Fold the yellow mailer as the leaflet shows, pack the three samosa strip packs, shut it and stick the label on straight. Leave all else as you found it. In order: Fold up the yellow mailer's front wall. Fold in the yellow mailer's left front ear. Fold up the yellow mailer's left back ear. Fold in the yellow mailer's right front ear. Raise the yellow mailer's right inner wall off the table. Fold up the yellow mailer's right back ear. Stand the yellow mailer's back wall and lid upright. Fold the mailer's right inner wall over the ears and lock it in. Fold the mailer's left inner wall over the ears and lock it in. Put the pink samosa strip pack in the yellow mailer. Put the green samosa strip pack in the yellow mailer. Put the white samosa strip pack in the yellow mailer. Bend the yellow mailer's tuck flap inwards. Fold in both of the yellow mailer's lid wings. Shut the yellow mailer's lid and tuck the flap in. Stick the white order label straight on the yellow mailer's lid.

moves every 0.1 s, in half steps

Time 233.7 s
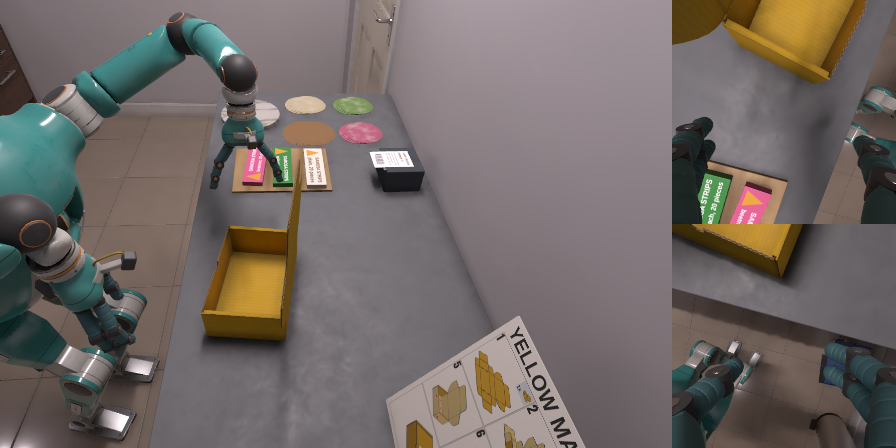C544 R424645342515598511542504409076t500453646i512546647m488545647e373600276 L462644437503598483407496463126t500575645i512427647m488427647e417592508

L496506536503506499500t500488500i500512500m500512500
L493512565506512499500t500488500i500512500m500512500
L492518591507516500500t500490499i500511499m500511499
L489520606509518501500t500493500i500511500m500511500
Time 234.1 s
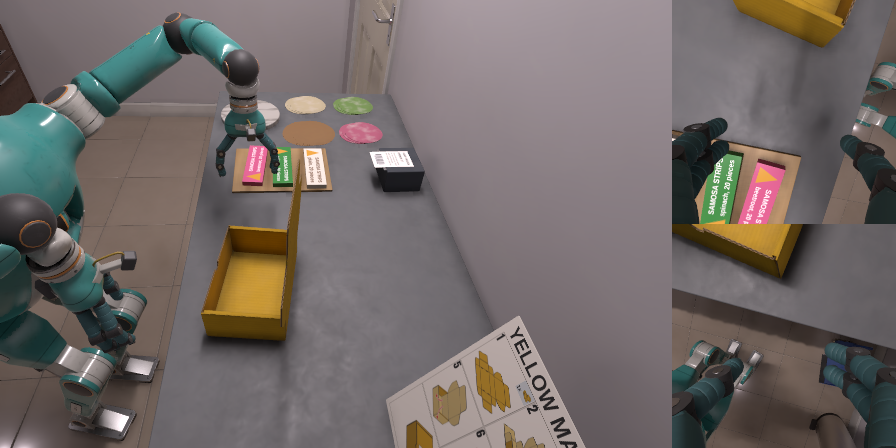C544 R424645342515598511542504409076t500453646i512546647m488545647e373600276 L460646450502599486405498470105t500562646i512440647m488440647e412595516

L489522613510518499500t500494500i500511500m500511500e449516555
L488522615510520499500t500495500i500512500m500512500e447516551
L488520615512520501500t500494500i500511500m500512500e447518547
L488522615512520501500t500493500i500505500m500505500
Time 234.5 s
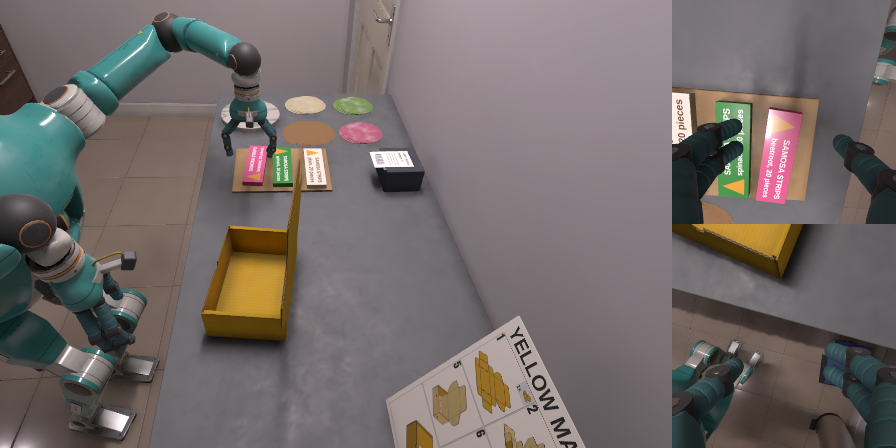C544 R424644342515598511542504409076t500453646i512546647m488545647e373600276 L457651476501600493401500484085t500555646i512453647m488454647e400599527

L489524610510518499500t500491500i500505500m500505500
L491536585507514500500t500491500
L494548556506510502500t500501500
L498548525t500493499i500509499m500509499
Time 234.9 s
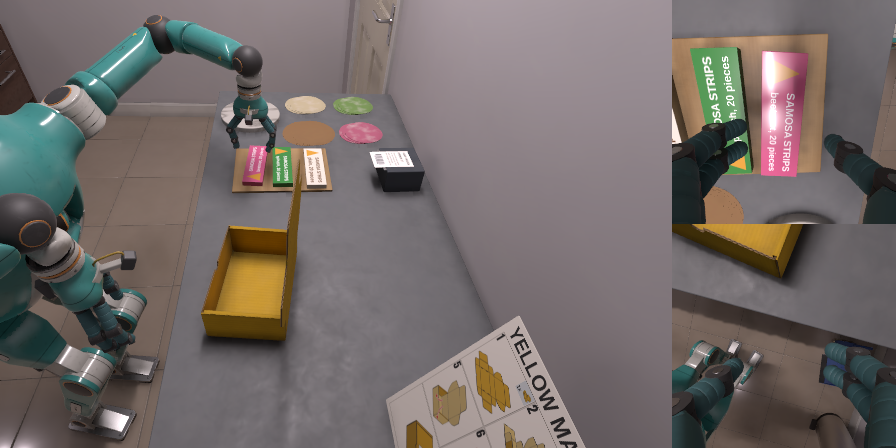C544 R424645342515598511542504409076t500453646i512546647m488545647e373600276 L455660496500600499400500495073t500548646i512458647m488458647e391604534

L500540507t500497500i500501500m500501500
L500522500t500496500i500499500m500499500
Lt500499500
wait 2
Lm500499500
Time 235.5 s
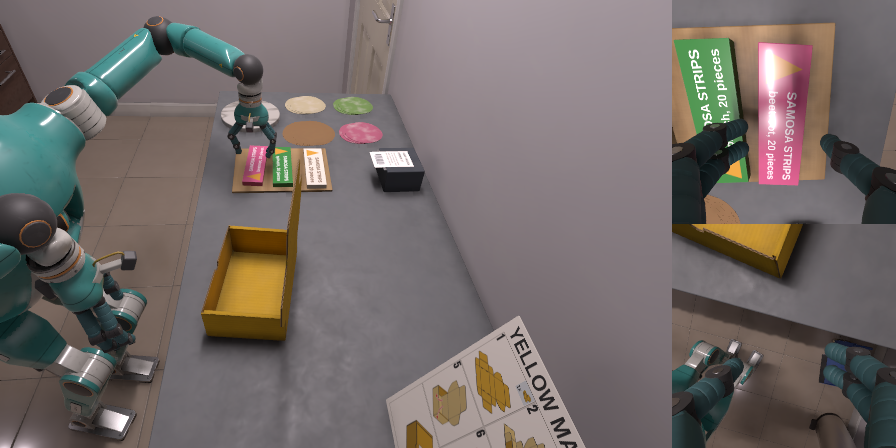C544 R424645342515598511542504409076t500453646i512546647m488545647e373600276 L455665496500600500400500495067t500543645i512459647m488459646e391605534

hold
L501498498
hold
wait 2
L499510502
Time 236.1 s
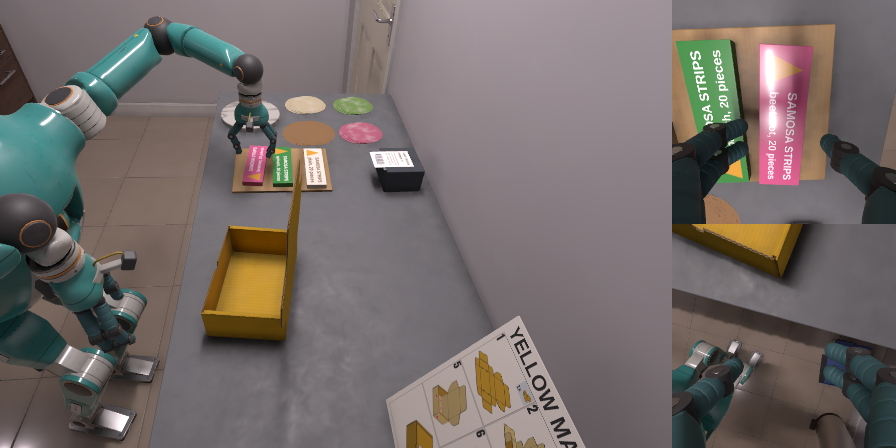C544 R424645342515598511542504409076t500453646i512546647m488545647e373600276 L455664496500600500400500495067t500543645i512459647m488459646e391605534

L499524502
L501536503
L499540504
L499534502
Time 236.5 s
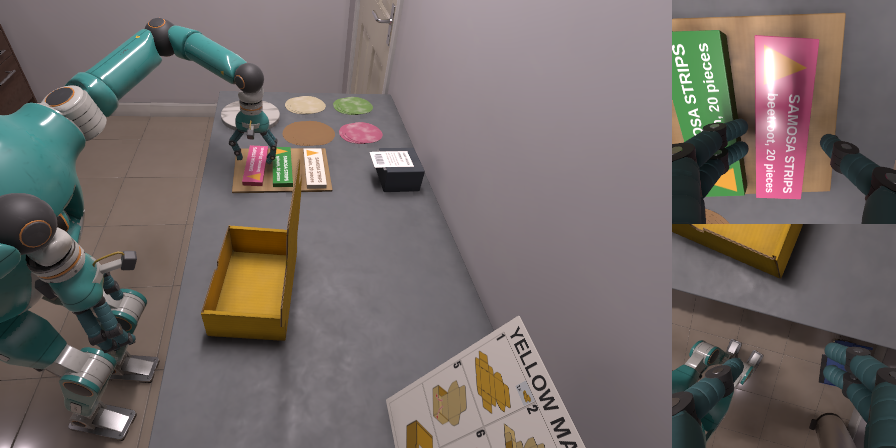C544 R424645342515598511542504409076t500453646i512546647m488545647e373600276 L455671497500600500400500495067t500543645i512459647m488459646e391606534

L498526499
L500514500
hold
hold
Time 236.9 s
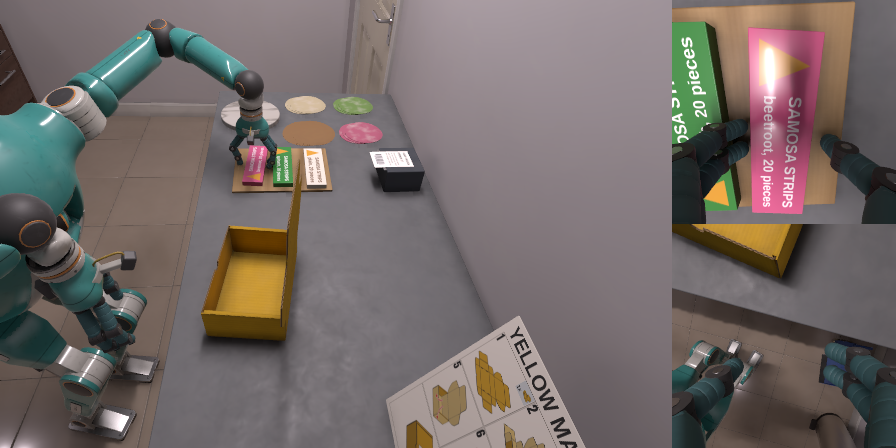C544 R424645342515598511542504409076t500453646i512546647m488545647e373600276 L455675497500600500400500496067t500543645i512459647m488459646e391606535

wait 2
Lt500496500i500504500m500504500
Lt500495500i500505500m500505500
Lt500495500i500505500m500505500
Lt500495500i500505500m500505500
Lt500495500i500505500m500505500
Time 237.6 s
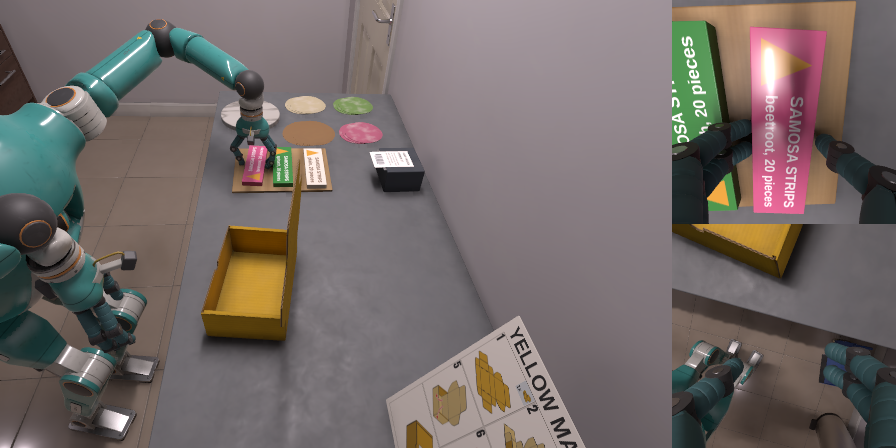C544 R424645342515598511542504409076t500453646i512546647m488545647e373600276 L455675497500600500400500495058t500538645i512463647m488463646e391606535

Lt500495500i500505500m500505500
Lt500499500i500501500m500501500
Lt500496500i500502500m500502500
Lt500493498i500505499m500505499
Lt500490498i500507499m500507499
L500498500t500491498
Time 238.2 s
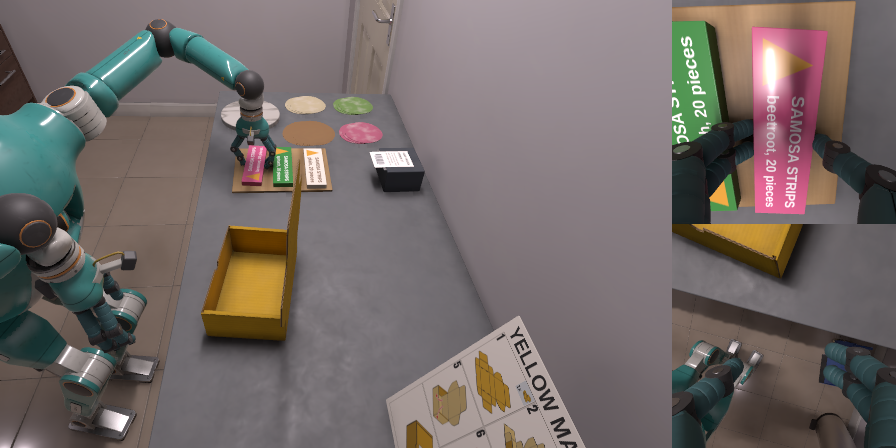C544 R424645342515598511542504409076t500453646i512546647m488545647e373600276 L455675497500600500400500495051t500534645i512466647m488466646e391606535

L500488500t500491499i500508499m500508499
L499476497
L501460491
L503450481
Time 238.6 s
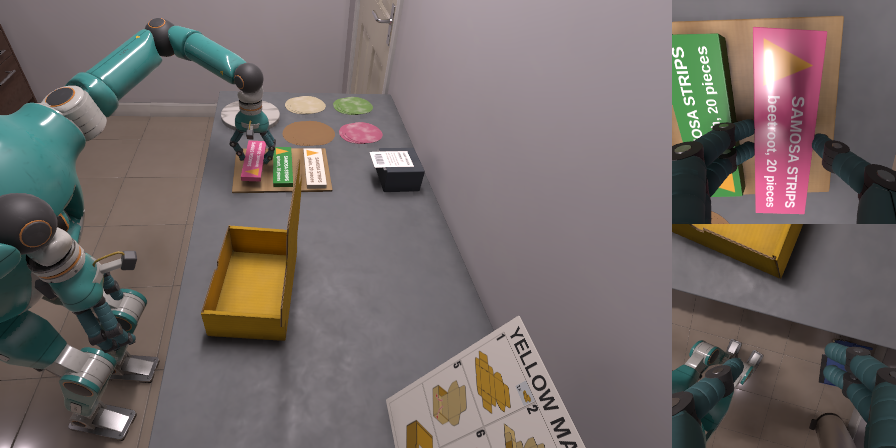C544 R424645342515598511542504409076t500453646i512546647m488545647e373600276 L455668495500600500400500495050t500534646i512467647m488467647e391606534

L507450447500502500500e528482480
L511458416e547476466
L514460399e558474457
L514462396500502500500
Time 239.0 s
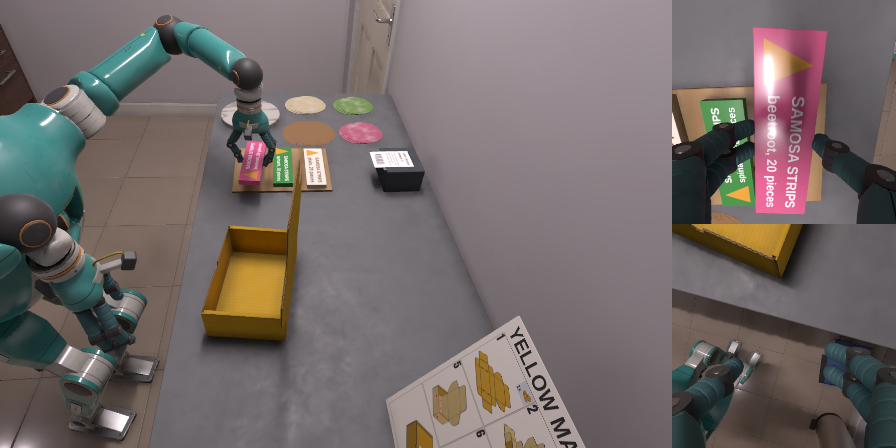C544 R424644342515598511542504409076t500453646i512546647m488545647e373600276 L458659477500600500400500497050t500534646i512467647m488467647e400601528

L512462395
L512462395500502500500
L514464396e555474431
L514468396e550474428
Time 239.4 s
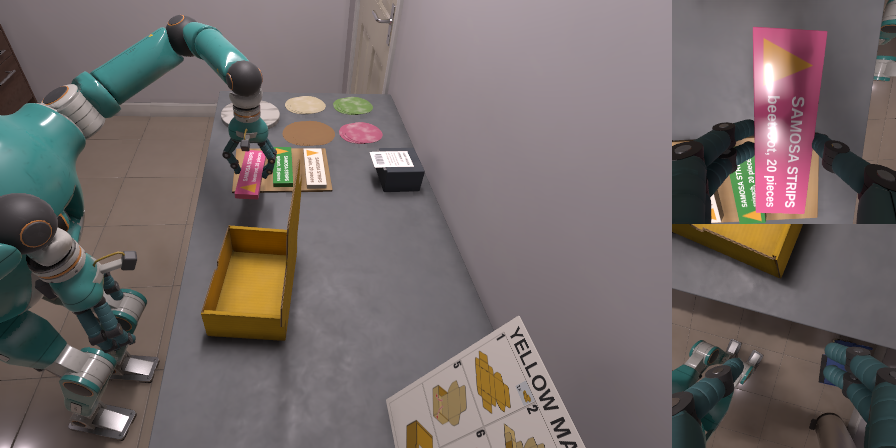C544 R424645342514598511542504409076t500453646i512546647m488545647e373600276 L461651453500600500400500498050t500534646i512467647m488467647e414596514

L515474395500502500500e548474421
L515482395
L513492393
L513498391498502499500
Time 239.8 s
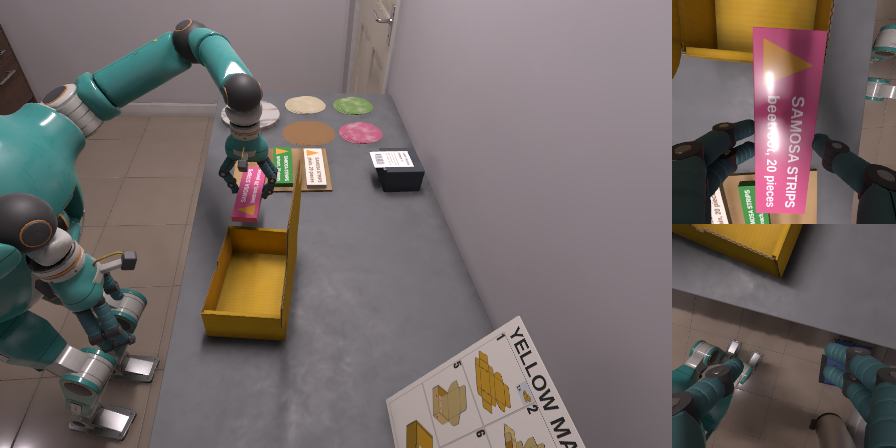C544 R424645342514598511542504409076t500453646i512546647m488545647e373600276 L464648429499600500400499499050t500534646i512467647m488467647e424592496

L514504392
L516508390500502500500e529500399
L516510390e522502395
L514510389499502497500e517508396
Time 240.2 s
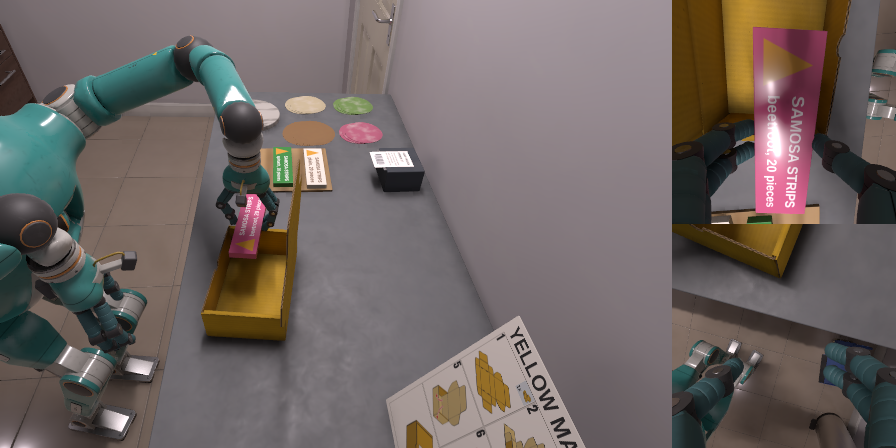C544 R424645342514598511542504409076t500453646i512546647m488545647e373600276 L468650405499600501400499500050t500534646i512467647m488467647e431592473

L512510395e510512398
L512508407498502499500e503514406
L509504432
L506502458
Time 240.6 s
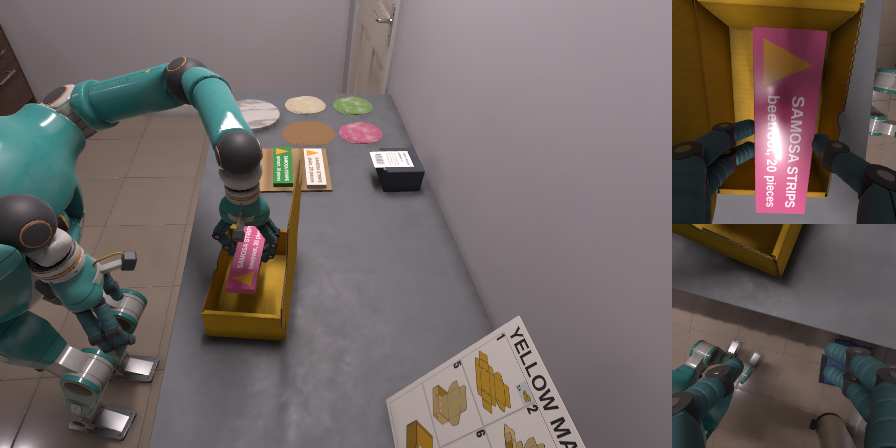C544 R424645342514598511542504409076t500453646i512546647m488545647e373600276 L470651387500600500400500502050t500534646i512467647m488467647e432595453

L504502483
hold
hold
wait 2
L503514499
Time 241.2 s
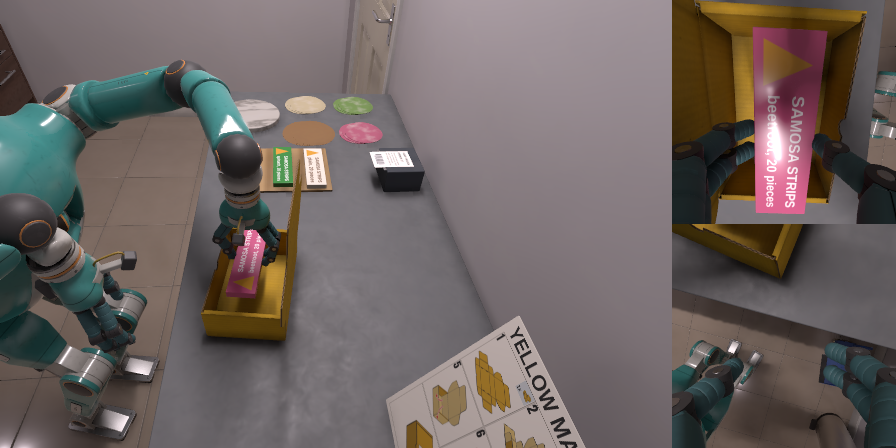C544 R424645342515598511542504409076t500453646i512546647m488545647e373600276 L470652386500600500400500502050t500534646i512467647m488467647e432596450

L504536498
L507562497
L512578496500498500500
L511576498
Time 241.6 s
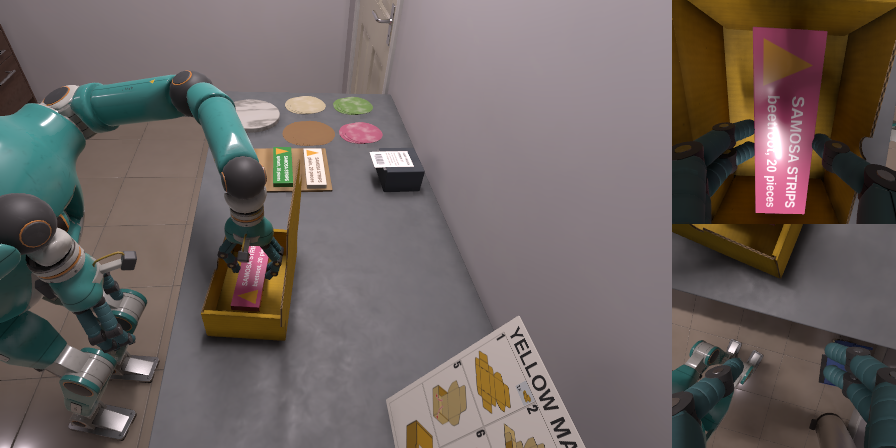C544 R424645342515598511542504409076t500453646i512546647m488545647e373600276 L472664385500600500400500501050t500534646i512467647m488467647e434603450

L508562498
L503544499
L501528498
L500514500
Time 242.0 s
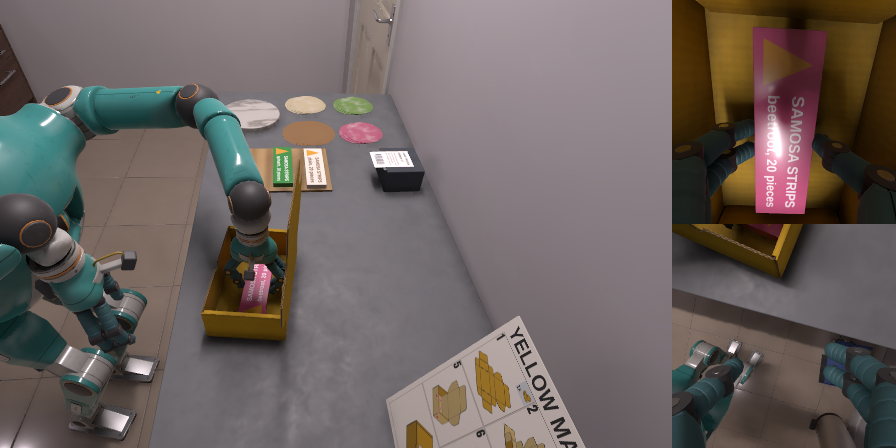C544 R424645342515598511542504409076t500453646i512546647m488545647e373600276 L473675385500600500400500501050t500534646i512467647m488467647e436608449

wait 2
L500500500t500493498i500505499m500505499
Lt500498500i500502500m500502500
Lt500501500i500499500m500499500
Lt500502500i500498500m500498500
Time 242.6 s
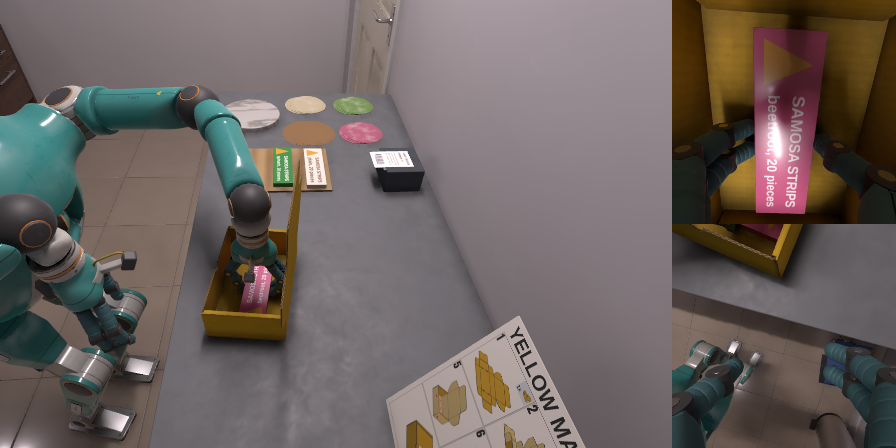C544 R424645342515598511542504409076t500453646i512546647m488545647e373600276 L473676385500600500400500501053t500536646i512466647m488466647e436609450

Lt500503500i500497500m500497500
Lt500504500i500496500m500496500
Lt500510500i500490500m500490500
hold
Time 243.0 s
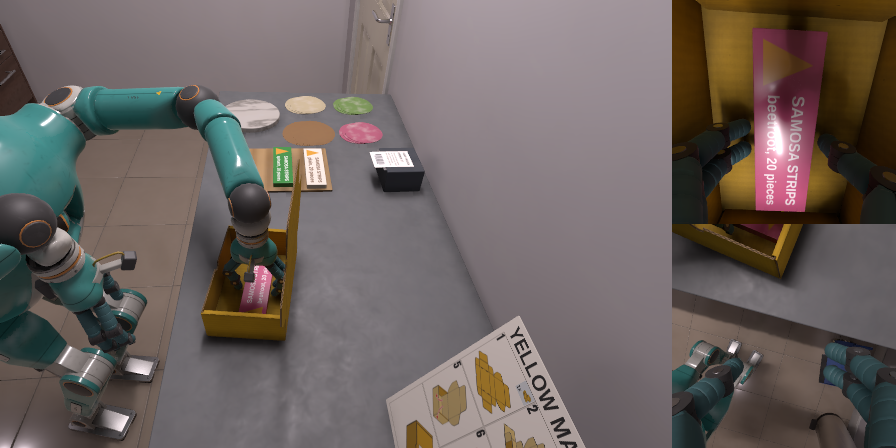C544 R424645342515598511542504409076t500453646i512546647m488545647e373600276 L473675385500600500400500501066t500543646i512459647m488459647e436609450

Lt500506500
hold
L500498500
L500486500
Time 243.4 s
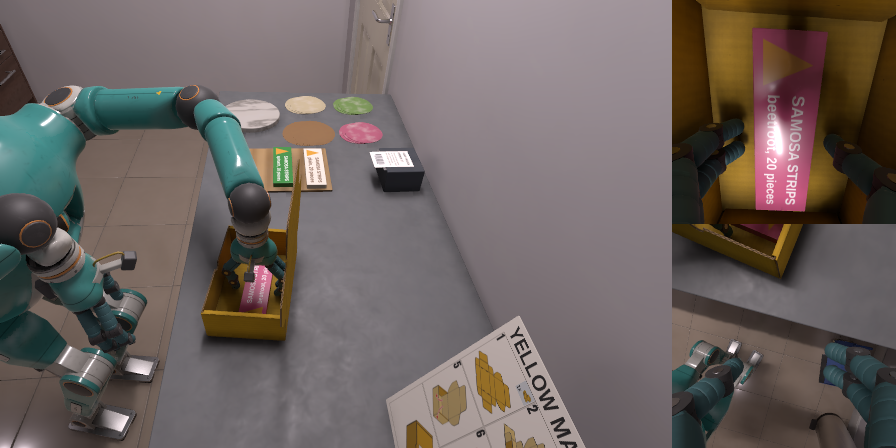C544 R424645342515598511542504409076t500453646i512546647m488545647e373600276 L473675385500600500400500501074t500546646i512455647m488455647e436609450

L498472499
L497452501e492468497
L496436502
L490424501
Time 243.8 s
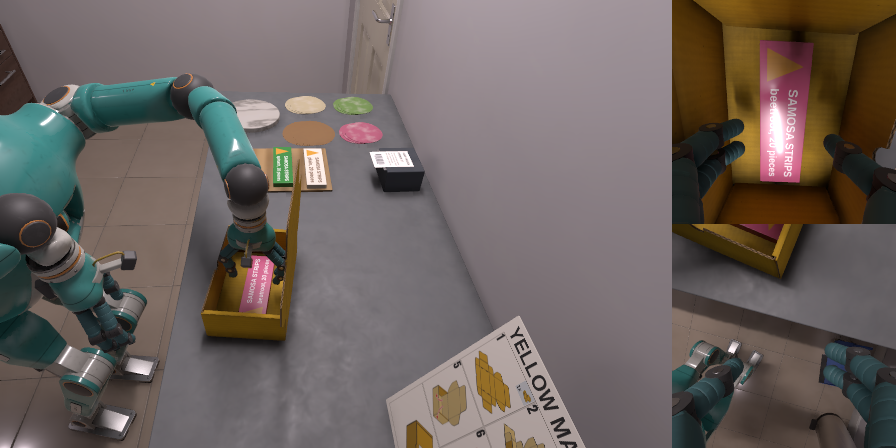C544 R424644342515598511542504409076t500453646i512546647m488545647e373600276 L472663385500600500400500501074t500546646i512455647m488455647e434603450

L486422507
L490438537500498500500
L495458569
L501478592502498501500
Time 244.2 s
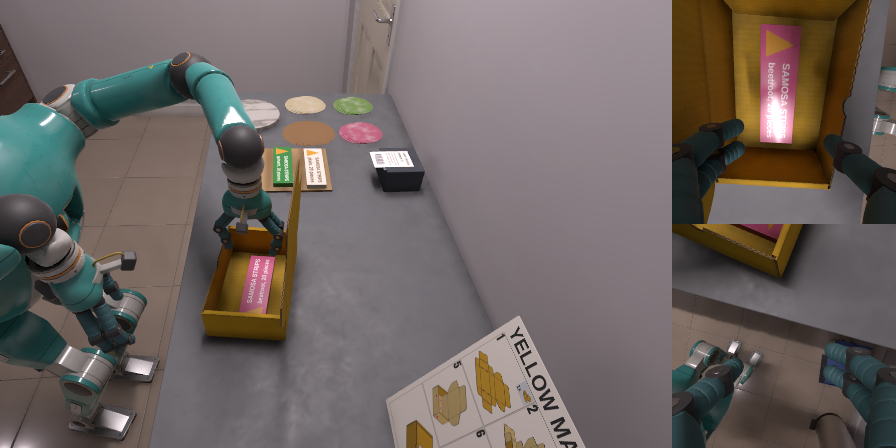C544 R424645342515598511542504409076t500453646i512546647m488545647e373600276 L470651395501600500400501500074t500546646i512455647m488455647e433595458

L506486607502496501500
L507492613499496502500e488490600
L507492613499496502500e483492594
L505490611500496500500e478496591
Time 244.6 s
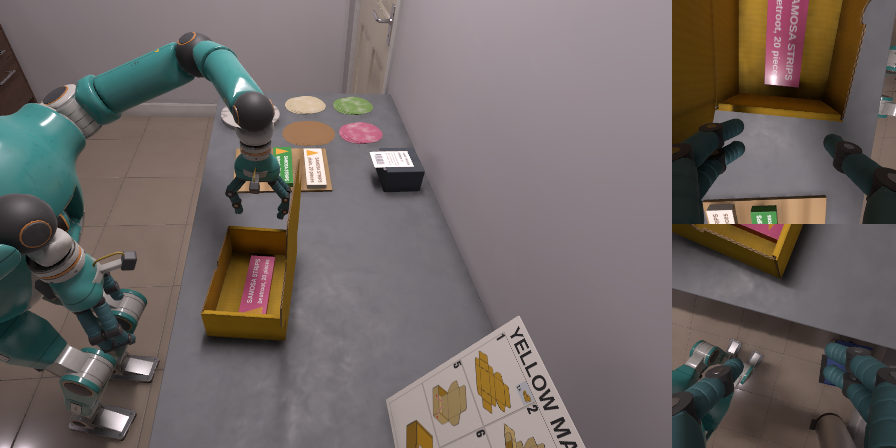C544 R424645342515598511542504409076t500453646i512546647m488545647e373600276 L472649420500600499400500496074t500546646i512455647m488455647e430593480

L506494610502496501500e474502586
L507498613502496501500e470502581
L506500610502496501500
L506502610
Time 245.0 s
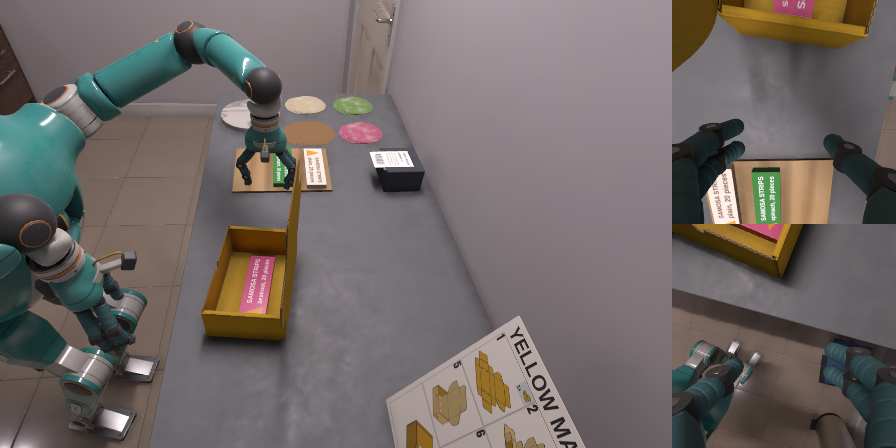C544 R424644342515598511542504409076t500453646i512546647m488545647e373600276 L473648445500600500400500493074t500546646i512455647m488455647e424594498

L506508610500496500500
L508512611
L508514611500496500500e462512557
L506514610e461510551
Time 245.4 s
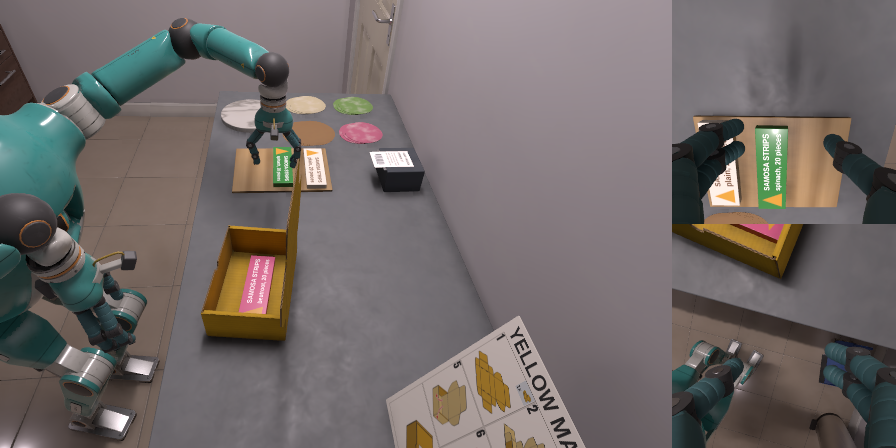C544 R424644342515598511542504409076t500453646i512546647m488545647e373600276 L474651470500600499400500491074t500546646i512455647m488455647e415597513

L506514610502496501500e463514545
L507516608502496501500e466518540
L506520603500496500500e470516535
L504532577e478514526
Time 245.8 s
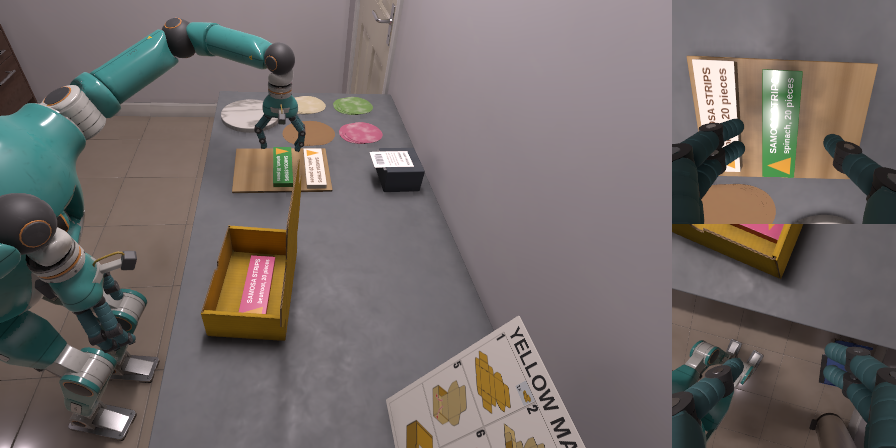C544 R424644342515598511542504409076t500453646i512546647m488545647e373600276 L475655493500600499401500488074t500546646i512455647m488455647e407601522

L504548548e487514516
L503546521
L501536506
L500518500
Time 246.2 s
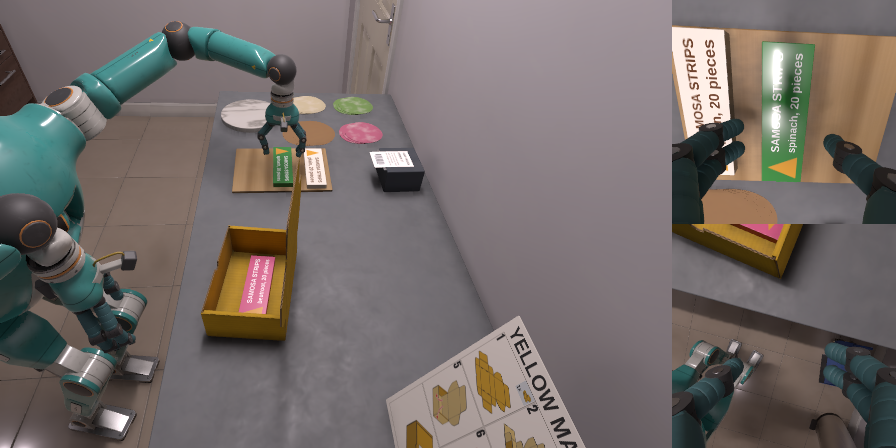C544 R424645342515598511542504409076t500453646i512546647m488545647e373600276 L475664497500600500401500488074t500546646i512455647m488455647e406603525

hold
hold
hold
L498510499
L498522499
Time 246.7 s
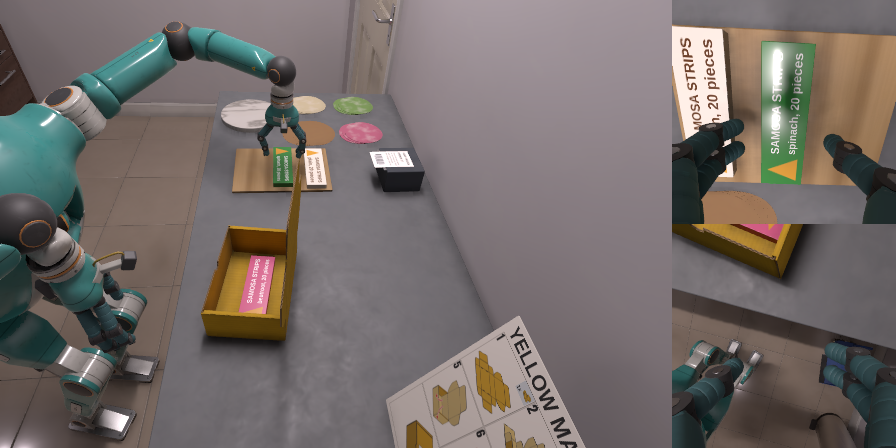C544 R424645342515598511542504409076t500453646i512546647m488545647e373600276 L475664497500600500401500488074t500546646i512455647m488455647e406604525

L500534500
L501540498
L500538500
L500528500
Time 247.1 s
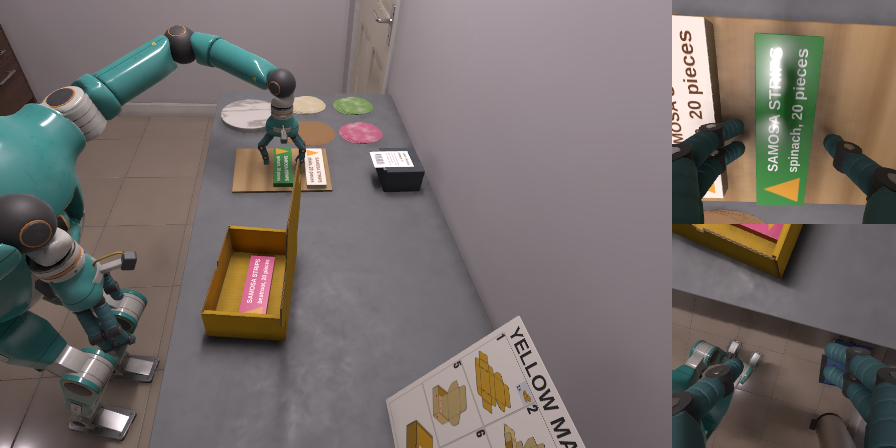C544 R424645342515598511542504409076t500453646i512546647m488545647e373600276 L475673497500600500401500488074t500546646i512455647m488455647e406606525

hold
hold
L500500500
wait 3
Lt500495500i500505500m500505500
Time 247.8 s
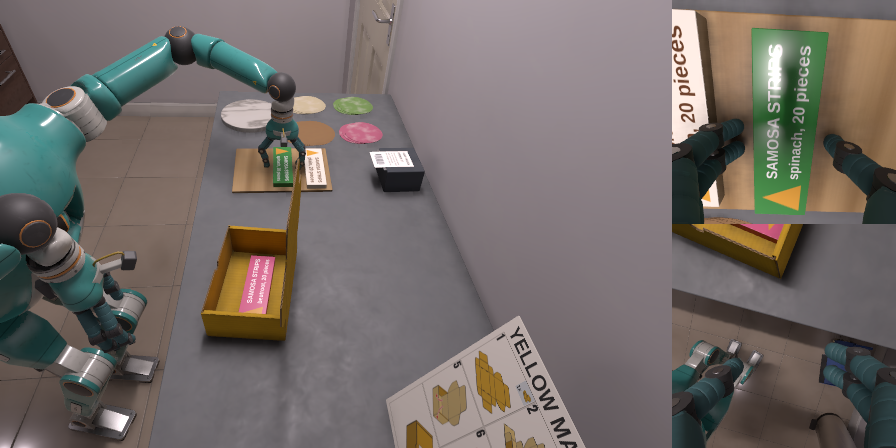C544 R424645342515598511542504409076t500453646i512546647m488545647e373600276 L475675497500600500401500488074t500546646i512455647m488455647e407607525

hold
Li500505500m500505500
Lt500496500i500505500m500505500
Lt500495500i500505500m500505500
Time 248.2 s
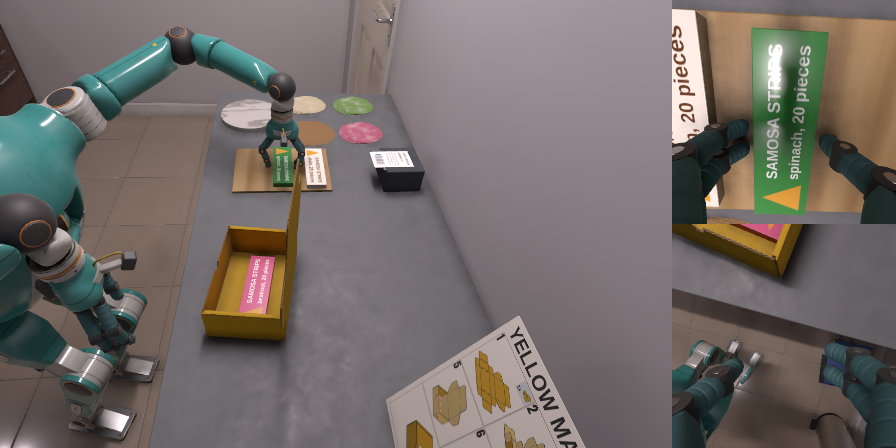C544 R424645342515598511542504409076t500453646i512546647m488545647e373600276 L475675497500600500401500488064t500541646i512460647m488460647e407607525

Li500505500m500505500
Lt500495500i500505500m500505500
Lt500495500i500505500m500505500
Lt500495500i500505500m500505500
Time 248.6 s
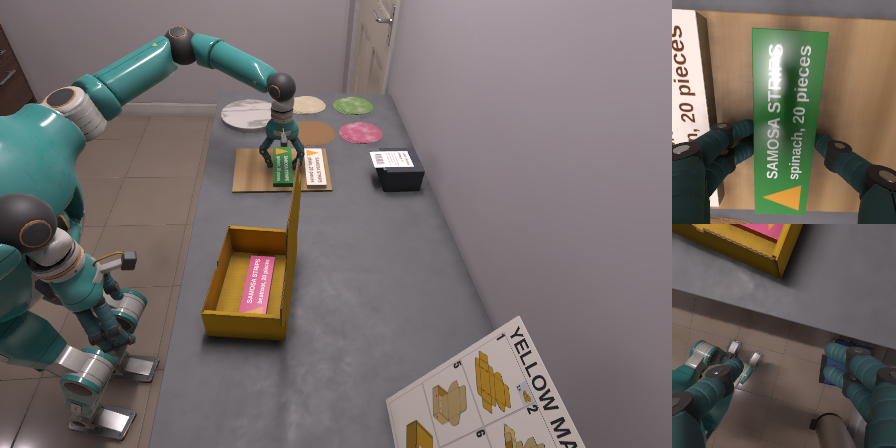C544 R424645342515598511542504409076t500453646i512546647m488545647e373600276 L475675497500600500401500488053t500536646i512466647m488466647e407607525

Lt500498499i500502499m500502499
Lt500494499i500504499m500504499
Lt500491498i500506499m500506499
L500494500
L500482500t500490498i500508499m500508499
L501466496
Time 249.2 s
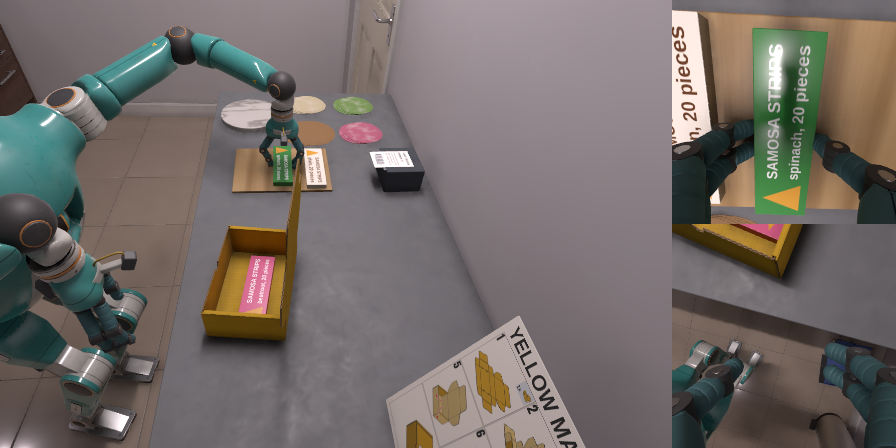C544 R424645342514598511542504409076t500453646i512546647m488545647e373600276 L475673497500600500401500488051t500534645i512467647m488467646e406606525

L501452488
L498448463500502500500
L496454427500504500500
L494460405e530476465
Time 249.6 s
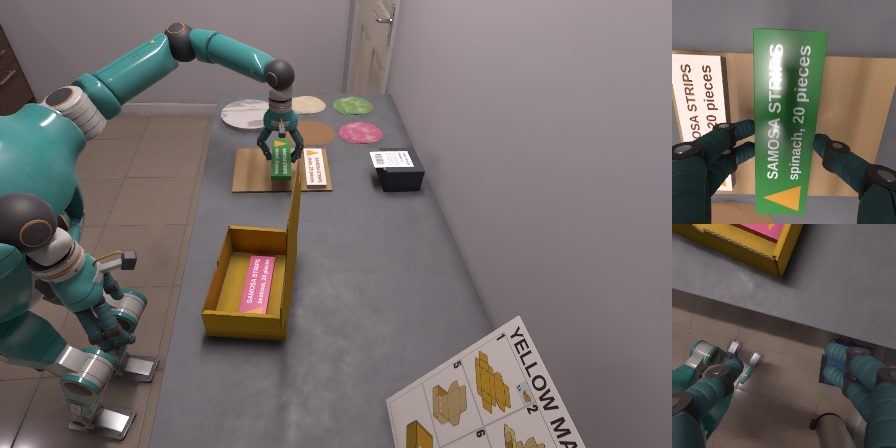C544 R424644343515598511542504409076t500453646i512546647m488545647e373600276 L475664491500600500401500489050t500534645i512467647m488467646e408603523

L494462397502504501500e532474459
L493462395500504500500e535476454
L494462393500504500500
L496462394500504500500
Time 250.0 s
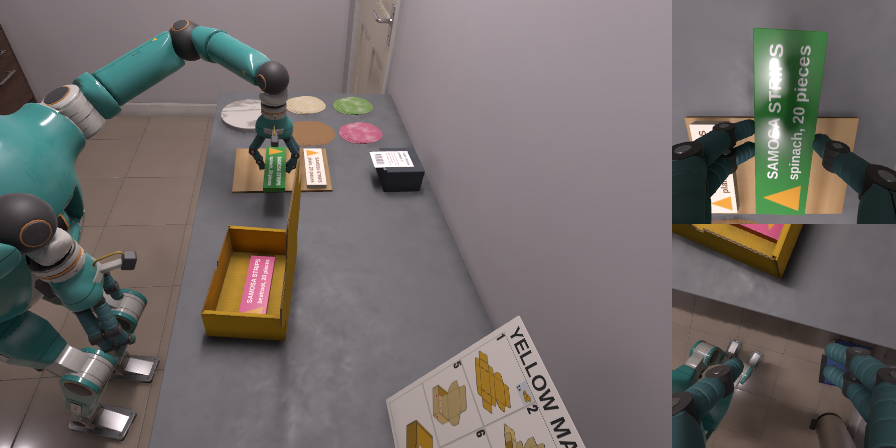C544 R424644342515598511542504409076t500453646i512546647m488545647e373600276 L474655465500600500400500492050t500534645i512467647m488467646e416598513

L494466397500504500500
L493470395e534480434
L494478393500504500500e530478429
L496486391e531486425
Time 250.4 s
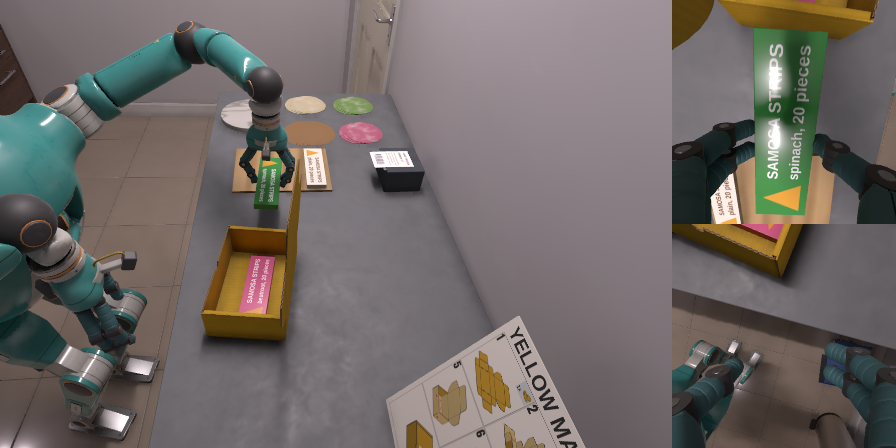C544 R424645342514598511542504409076t500453646i512546647m488545647e373600276 L473648442500600501400500495050t500534645i512467647m488467646e424594498

L494494390498504499500e530492422
L494502390497504501500e528496418
L494508390500504500500e524500413
L494510390500504500500e520504408
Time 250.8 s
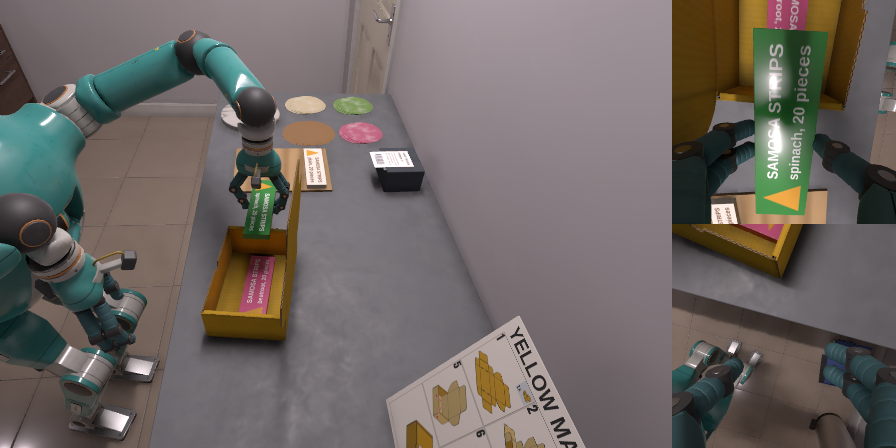C544 R424644342515598511542504409076t500453646i512546647m488545647e373600276 L472649417500600500400500498050t500534645i512467647m488467646e430593479

L495510389498504499500e516506405
L494508393498504499500e510508406
L494508400e503510408
L496508420500502500500
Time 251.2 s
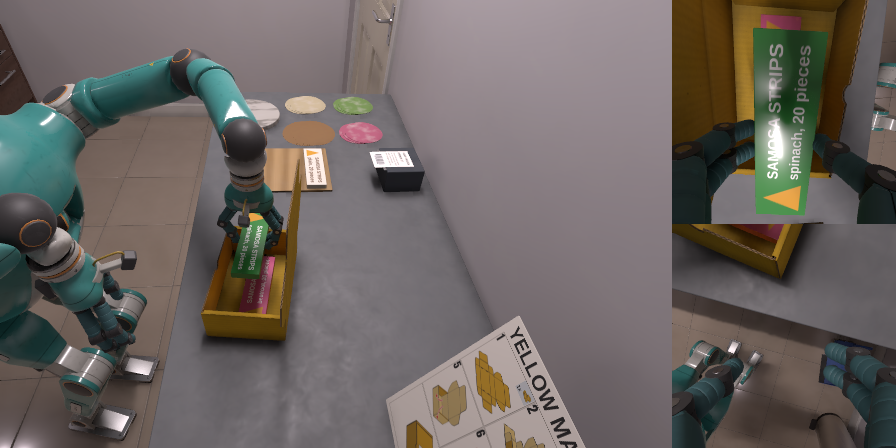C544 R424644342515598511542504409076t500453646i512546647m488545647e373600276 L470651393500600500400500500050t500534645i512467647m488467646e433595458

L497506447
L499502473498502499500
L499500490
hold
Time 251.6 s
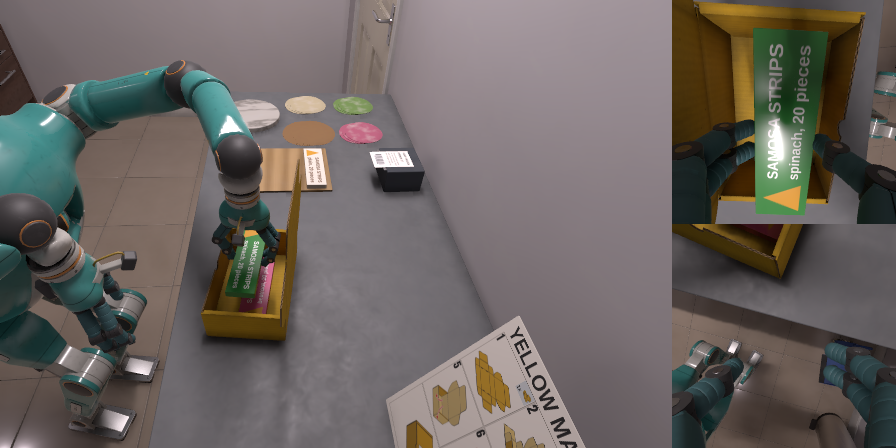C544 R424645342514598511542504409076t500453646i512546647m488545647e373600276 L470652385500600500400500502050t500534645i512467647m488467646e432596450

hold
hold
L503512499
L506530499
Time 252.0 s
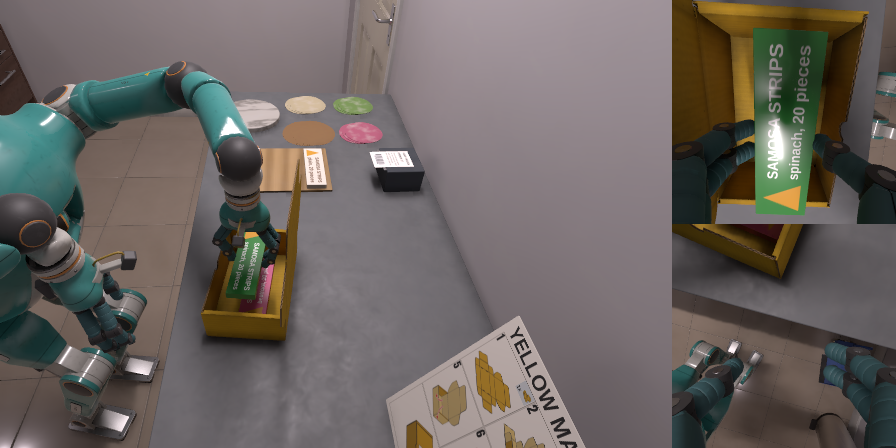C544 R424644342515598511542504409076t500453646i512546647m488545647e373600276 L470654385500600500400500502050t500534645i512467647m488467646e433597450

L509554497
L512568496
L509566497500498500500
L507552497
